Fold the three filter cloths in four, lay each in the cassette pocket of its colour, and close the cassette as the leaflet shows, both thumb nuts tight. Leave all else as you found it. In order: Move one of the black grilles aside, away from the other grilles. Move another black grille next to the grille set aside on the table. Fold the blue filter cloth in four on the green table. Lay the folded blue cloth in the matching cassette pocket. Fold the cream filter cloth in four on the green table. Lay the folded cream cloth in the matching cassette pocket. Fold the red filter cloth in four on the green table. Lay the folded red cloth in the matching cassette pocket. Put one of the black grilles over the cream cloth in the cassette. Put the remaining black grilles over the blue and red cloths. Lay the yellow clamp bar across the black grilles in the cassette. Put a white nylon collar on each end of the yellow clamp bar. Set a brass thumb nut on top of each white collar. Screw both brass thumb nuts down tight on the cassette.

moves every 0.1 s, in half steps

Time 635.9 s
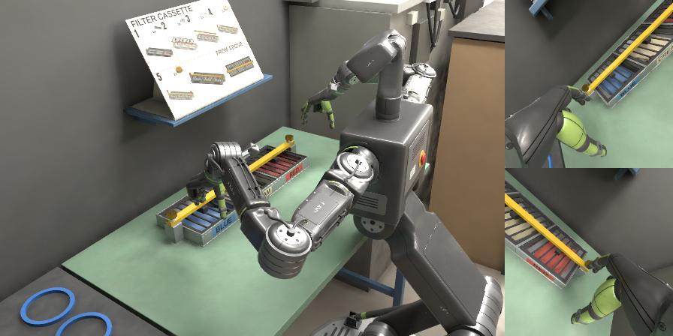C529 R552683665500600500414500551090t515495625i524599626m507600626r490540566l479539559e642651682 L466681534500600500566500425090t515505625i524401625m506401626r490460566l479461560e510653448

done
